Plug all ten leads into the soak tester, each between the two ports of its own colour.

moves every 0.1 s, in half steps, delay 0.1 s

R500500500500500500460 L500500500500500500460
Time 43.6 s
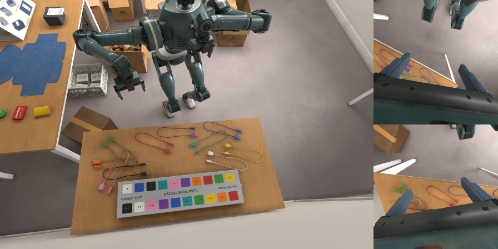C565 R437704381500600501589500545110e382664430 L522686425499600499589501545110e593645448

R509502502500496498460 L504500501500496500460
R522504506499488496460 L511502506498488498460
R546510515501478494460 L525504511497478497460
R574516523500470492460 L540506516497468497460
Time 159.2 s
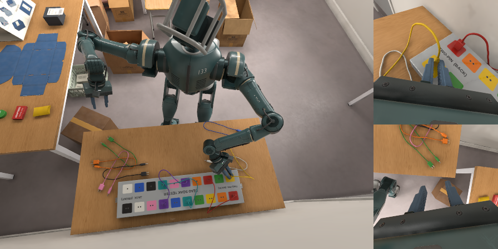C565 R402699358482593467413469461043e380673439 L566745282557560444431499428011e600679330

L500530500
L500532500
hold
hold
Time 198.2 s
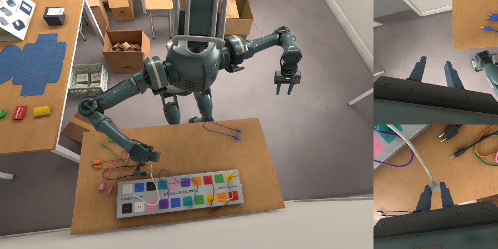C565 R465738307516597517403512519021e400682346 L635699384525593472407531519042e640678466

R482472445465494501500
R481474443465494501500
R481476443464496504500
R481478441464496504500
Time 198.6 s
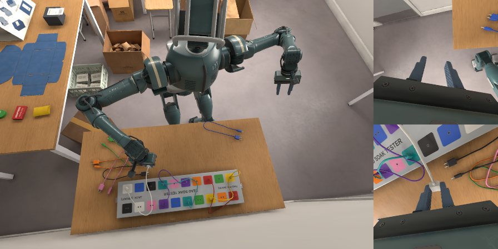C565 R461731293514598488402515509021e398680349 L635699384525593472407531519042e640678466

R481482441464494504500
R479486439464494504500
R479490439464494504500
R479492439464494506500
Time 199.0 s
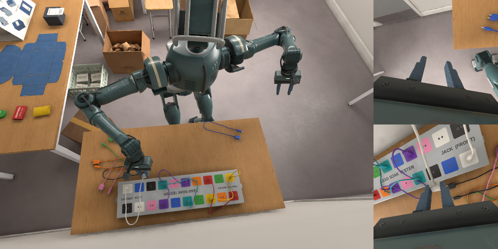C565 R457727280513592463401514501021e396679352 L635699384525593472407531519042e640678466

R479496439464496506500
R479500439464496506500
R479510439464496506500
R481520443465496508500
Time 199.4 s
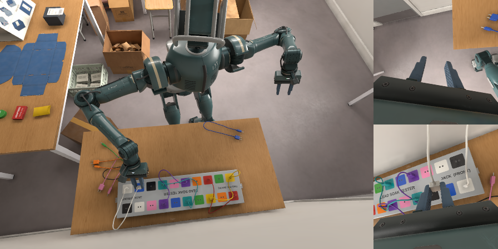C565 R452726266511579440401509494021e395679354 L636699384525593472407531519042e640678466

R486536452465498508500
R490548463467498507500
R495548477473498506500
R499544486478498505500
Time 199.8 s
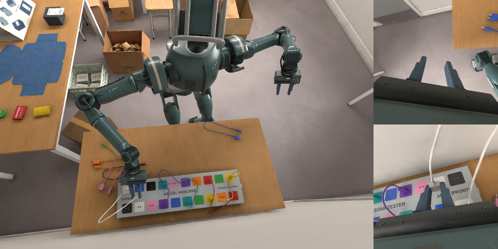C565 R449735257509563423400502490021e395681353 L635699384525593472407531519042e640678466

R501530494488498503500
R502518498
R500508498
hold
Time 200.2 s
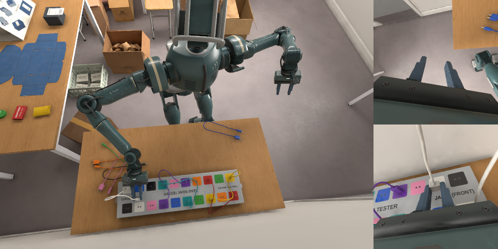C565 R450741256509557419401500489021e396683351 L636699384525593472407531519042e640678466

R500500500
hold
hold
hold
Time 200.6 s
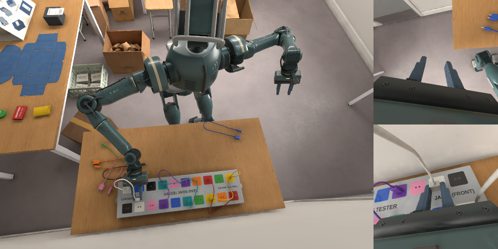C565 R449741256509557419401500489021e396683351 L636700384525593472407531519042e640678466

hold
R502500483
R503502469502498500500
R503504465
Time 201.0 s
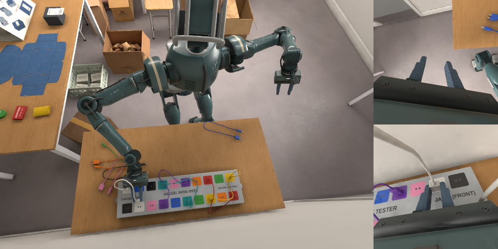C565 R450741253509558419401500489021e397684350 L635699384525593472407531519042e640678466

R504506471502500500500
R502508479
R500508490
R501510496
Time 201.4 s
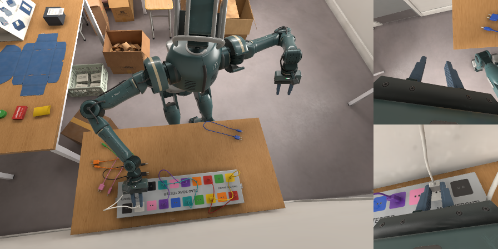C565 R450742248509559420401500489021e400686346 L636700384525593472407531519042e640678466

R500510500
R500512500
R500512500
R500516500
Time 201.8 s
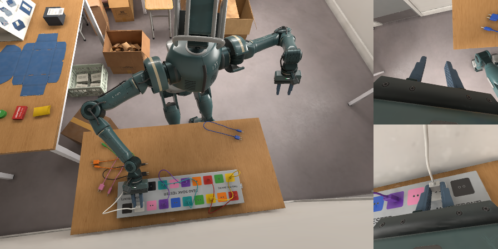C565 R450745247509559420401500489021e400687346 L635699384525593472407531519042e640678466

R500520500
R500520500
hold
hold
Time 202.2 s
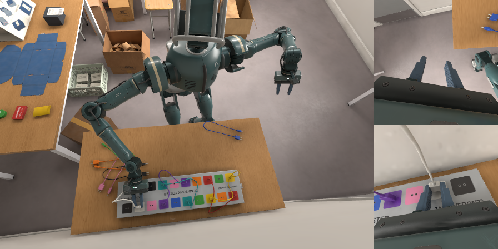C565 R450747247509558419401500489021e400688346 L636699384525593472407531519042e640678466

R502522500
R502532500
R502536500
R502536500
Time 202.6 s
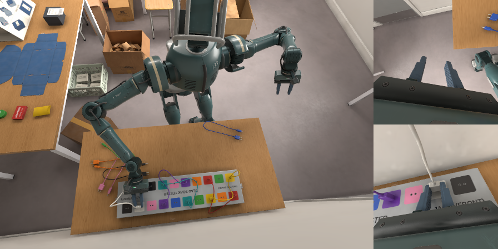C565 R450748247509557418401500489021e401689345 L636699384525593472407531519042e640678466

R502532500
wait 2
R502530500
R502518500
R502506500
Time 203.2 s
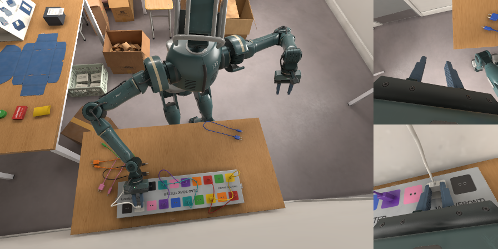C565 R450748247509557418401500489021e401689345 L636700384525593472407531519042e640678466

R502500500
R502494500
hold
hold
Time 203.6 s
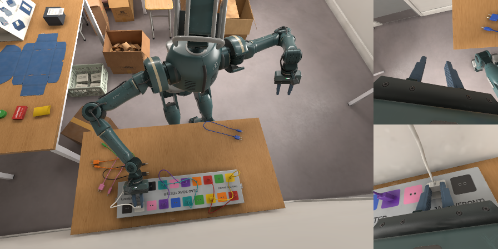C565 R450748247509559420401500489021e401689345 L635699383525593472407531519042e640679466

hold
hold
R502494500498500500514 L500504500503506497500
R500492502 L502508498507514494500
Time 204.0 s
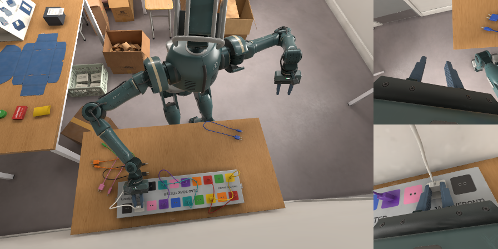C565 R450748247509559420401500489021e401689345 L635699383525593472407531519042e640678466

R500488510 L503516495510522492500
R497488523500500500512 L504520491514528491500
R494474540503496505500 L504522489518532490500
R492460557509492512500 L504524489518532490500
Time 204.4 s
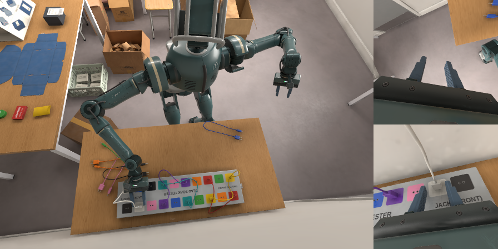C565 R450746250509558419401500489043e399687347 L636702382526593475413534535042e641678463

R492452567512488518500 L504524491516532490500
R491452572515484523500 L506524490516532490500
R493450571518482525500 L504524489517532492500
R495450571518480525500 L504524489517532492500
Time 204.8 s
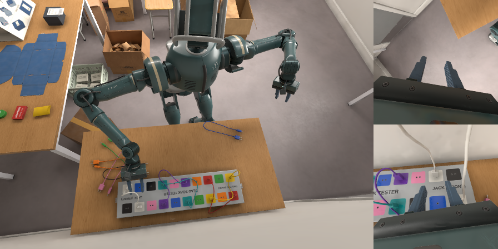C565 R448734265508567426403487478043e394679356 L637708380528594482429533562042e643677459

R499450570517480523500 L504522489517530492500
R501448569517480523500 L504522489517532492500
R503448569517478523500 L504524491519532492500
R503446569519476521500e491492533 L504524491519532494500
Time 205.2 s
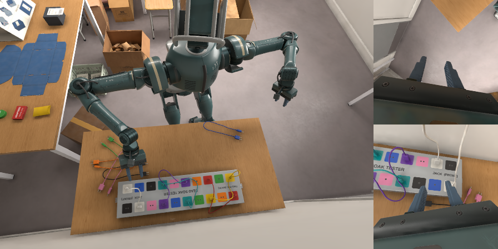C565 R448723280506576436411474461043e391673365 L638713377530595487449527581042e645677454

R503446569519478521500 L504524489517532494500
R505446569519478521500 L504524489517532494500
R505448569518476519500 L504524489518530496500
R504448567520474516500 L504522489518530496500
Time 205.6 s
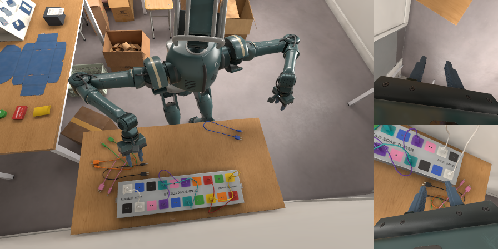C565 R449711295504585447424468443043e389671371 L639719375532594493471517594042e646677449

R503452563520474516500 L504520491518532496500
R506458554518476517500 L504518491518530496500
R504470536515480513500 L503512493516524499500
R503484522512486508500 L501506496512518497500
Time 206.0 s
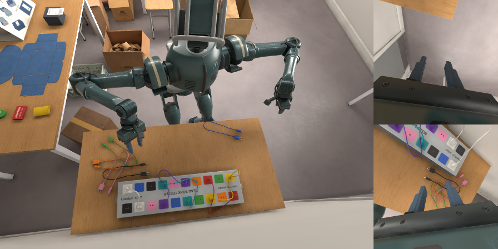C565 R450701308502591458440467427043e389671372 L640723373534594499493504600042e647678444

R500492510507492505500 L500504500506510499500
L500502500
hold
hold
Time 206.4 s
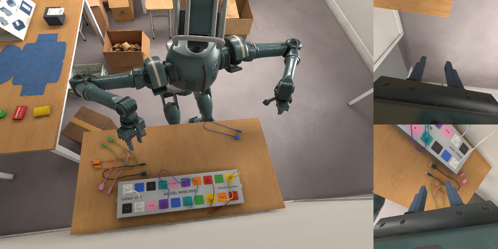C565 R450699310501593462445469422043e389672369 L640724373534594500500500600042e648678443

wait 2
B499498498
B498494493
B496488486
B493481479
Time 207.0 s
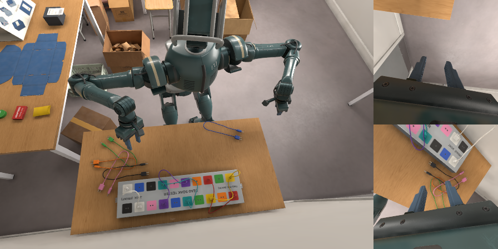C565 R447699311500593462444469423043e388672370 L637724371534594500501500600042e647678441

B491475473
B489471468
B488468464
B488467463
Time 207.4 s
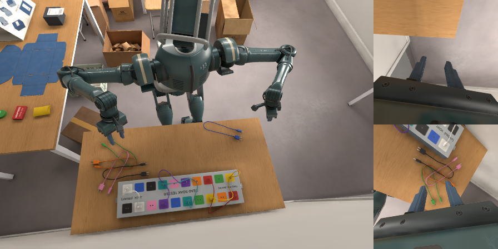C565 R429699316498593463439469427043e374672380 L623724362534594497508500600042e637678431

B488466463
B488468464
B489471467
B490475471
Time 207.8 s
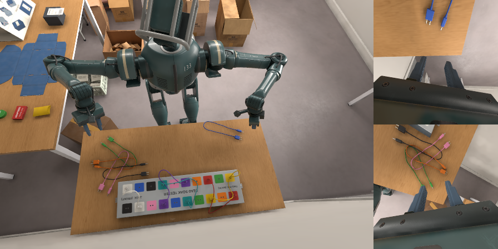C565 R398699327493593463430469436043e354672396 L597723348534594493521500598042e622678416

R502500500 B492479477
B495485484
B498492491
hold
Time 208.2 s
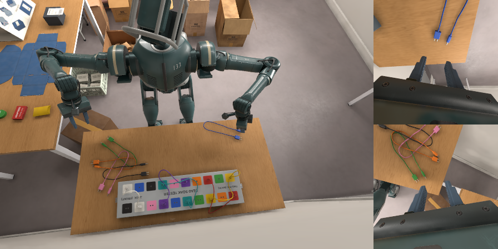C565 R384699334491593463426469440043e343672408 L584723343533594491527500596042e611678409

hold
hold
hold
hold
L500512500
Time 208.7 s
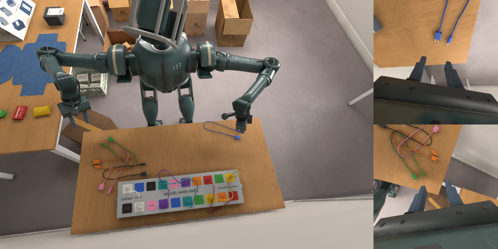C565 R384699334491593464426469440043e342672408 L584724343533594491527500596042e611678408

L500528500
L500554502
L502574502
L502576502
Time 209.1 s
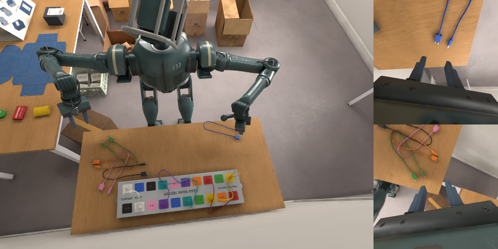C565 R384699334491593464426469440043e342672408 L584728343533594491527500596042e611679408

L502568502
L500548500
L500528500
L500512500
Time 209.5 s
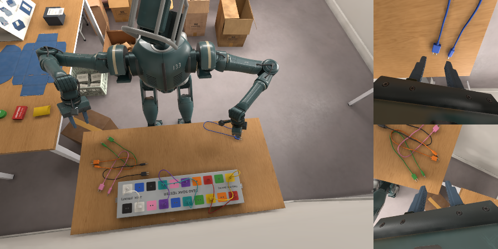C565 R384699334491593464426469440043e342672408 L584744343533594491527500596042e611682408

hold
hold
L502508500498500492500
L506518499495500485500
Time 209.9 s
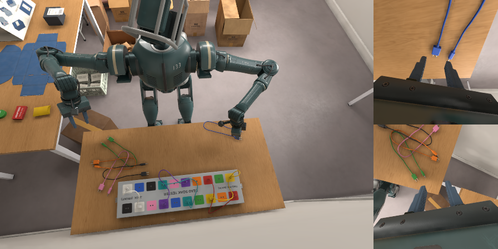C565 R384699334491593464426469440043e342672408 L584746343533594491527500596042e611682408

L507528496493500477500
L507534496492500471500
L506536499491500467500
L506536499491500467500
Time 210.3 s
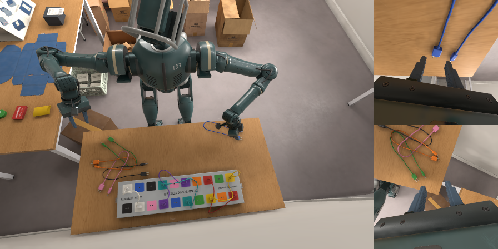C565 R384699335491593464426469440043e342672408 L586751342545588488527500596042e610686403

L504530499493500475500
L502524500494500483500
L500516500498500490500
L500510500
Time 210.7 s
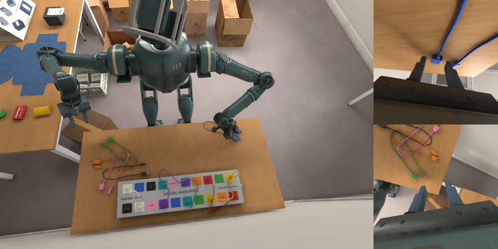C565 R384699334491593464426469440043e342672408 L587758342563575482527500596042e607691396

hold
L500504498500500500460
L500504498500500500460
L500504500500500502460
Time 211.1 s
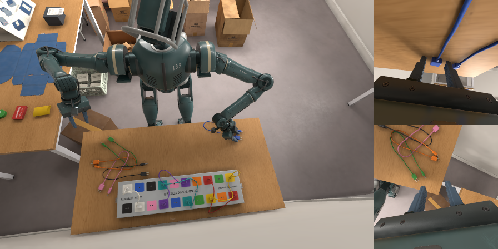C565 R384699335491593464426469440043e342672408 L586759342565574482527500596039e607692395

L501502506502500502500
hold
hold
hold
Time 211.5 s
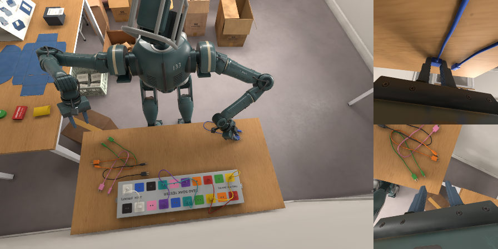C565 R384699335491593464426469440043e342672408 L586759342565574481527501596021e607692395

hold
L500484500495496503500
L496464501489492506500
L471440500480486512500e506478507
L443432500475482516500e497482484
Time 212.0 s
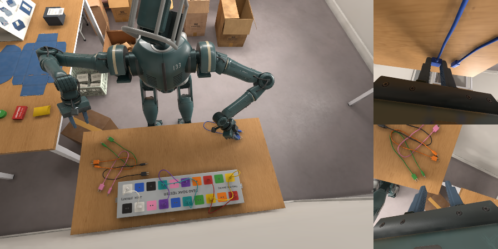C565 R384699334491593464426469440043e342672408 L586756342563575480524505597021e607691397

L416444498475480516500
L399466497475480516500
L391482499475482516500e461514414
L389490499475482516500e448502401
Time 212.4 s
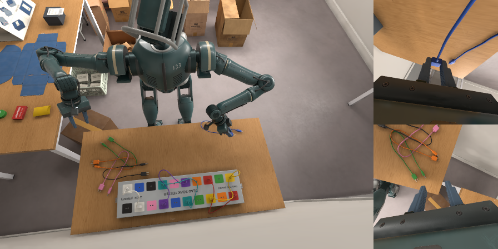C565 R384699334491593464426469440043e342672408 L569744342557578474508526596021e605690388

L391492499475480518500e437490397
L391494499476478520500e429486401
L391494499474480520500e418482405
L391494499476480520500e403480410
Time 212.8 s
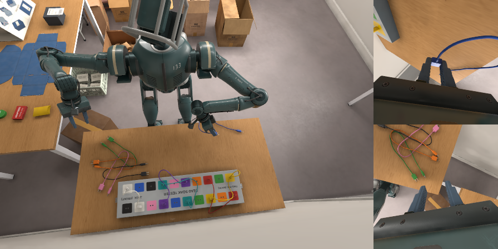C565 R384699334491593464426469440043e342672408 L545742342551579467490543590021e591689367

L391494499478480521500e399478422
L389492499476480522500e391470429
L389492499476478522500e383462439
L389494497478478523500e381454452
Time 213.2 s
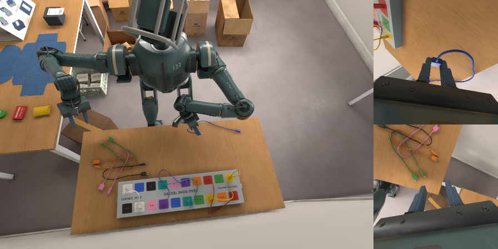C565 R384699334491593464426469440043e342672408 L524741342545580461473554580021e569684349

L391494497478480523500e384448466
Re500500500 L390492495478482523500e383448480
L391490487479482525500e388442493
L393488478481480525500e396438504
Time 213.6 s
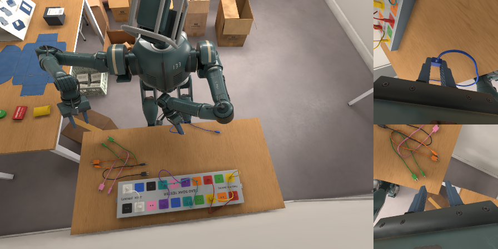C565 R384699335490593464426469440043e342671409 L497739341538580453450561562021e543673341

L403484459481480525500e415438512
L417482440481480527500e443460512
L447478417481482527500e489486504
L478476400481482527500
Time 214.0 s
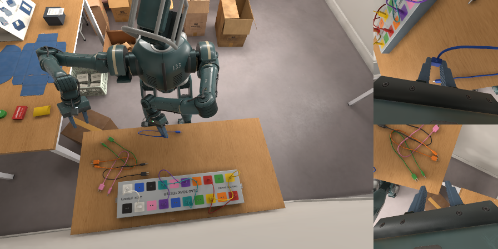C565 R384699335491593464426469440043e342672408 L478736335533579448433558546021e524662342

L508476394481482527500
L526476394481482527500
L536480394481482527500
L539482395484482528500
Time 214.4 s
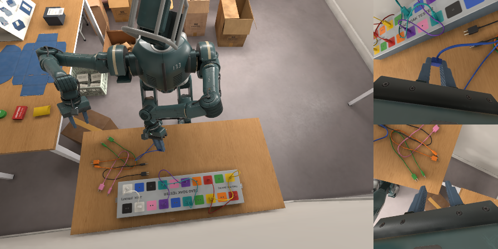C565 R384699334491593464426469440043e342672408 L475731311524577440415547526021e532661342

L537484398484482528500
L537486398484482528500
L537492396486482528500e537514502
L537496396486484530500
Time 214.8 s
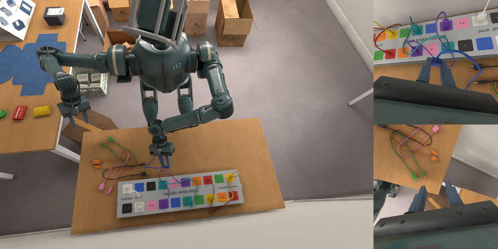C565 R384699334491593464426469440043e342672408 L483727288517573434405530508021e543664342

L537508398486484530500
L535522405486484528500
L524542429489488523500
L513556456492492518500
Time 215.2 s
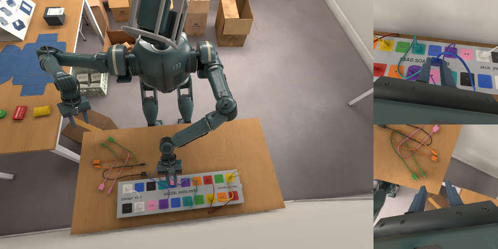C565 R384699334491593464426469440043e342671409 L490728269511570430401511495021e548671342

L506550478496496509500
L500532492498498502500
L500514498
hold
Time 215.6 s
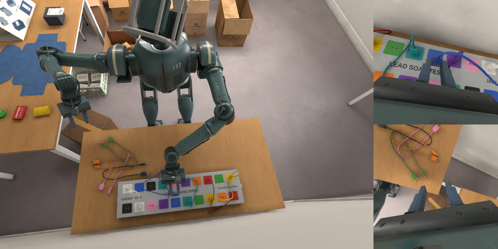C565 R384699334491593464426469440043e342671409 L493738260508567427401500489021e548679341

L500502502
hold
hold
hold
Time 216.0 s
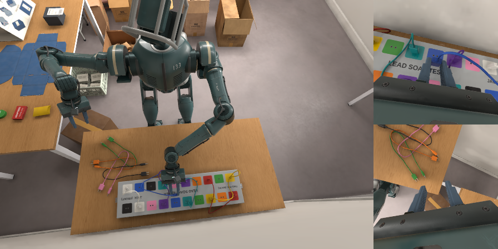C565 R384699334491593464426469440043e342671408 L493739260508567427401500489021e547679341

L501500484498500500500
L503500469496500501500
L503502465
L501504469
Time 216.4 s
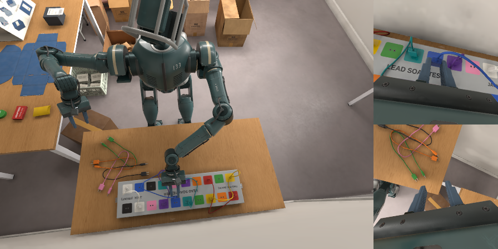C565 R384699334491593464426469440043e342671408 L493739256508567426401500489021e546680341

L501506477
L499508488
L501508496
L500508500
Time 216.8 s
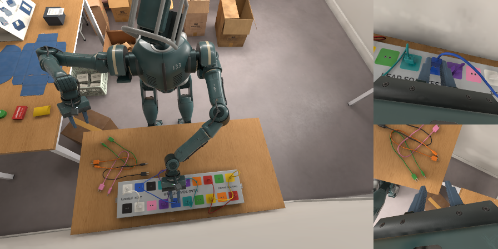C565 R384699334491593464426469440043e342671408 L494740251508566426401499489021e543682341

L500510500
L500514500
L500520500e494506499
L500522500e492504500
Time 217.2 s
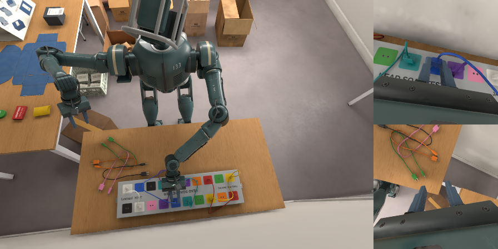C565 R384699334491593464426469440043e342671408 L494743251508566426401500489021e542684341

L500518500e496506501
hold
hold
hold
